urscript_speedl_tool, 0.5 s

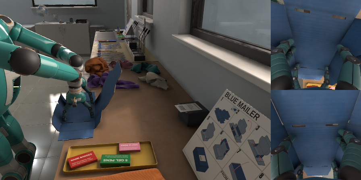R -293 558 1004, -3 99 10, -98 -1 -17, 117, tips 0 -68 145, 12 67 146, -12 65 147. L -316 541 1138, 2 99 -11, 97 1 25, 115, tips 0 67 146, 12 -66 147, -12 -65 147. Base. Camera 576, 0 38 93, 100 0 0

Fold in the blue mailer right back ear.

speedl(in_tool([0.000, 0.000, 0.000, 0.00, 0.00, 0.00]), a=5) # right
rq_move(49) # right
set_thumb([0.000, 0.002, 0.002]) # right
set_index([0.000, -0.002, 0.002]) # right
set_middle([0.000, 0.000, 0.000]) # right
speedl(in_tool([-0.033, -0.002, 0.054, -0.01, -0.09, -0.12]), a=5) # left
rq_move(22) # left
set_thumb([0.000, 0.000, 0.000]) # left
set_index([0.000, 0.000, 0.000]) # left
set_middle([0.000, 0.000, 0.000]) # left
set_base([0.000, 0.000, 0.000])
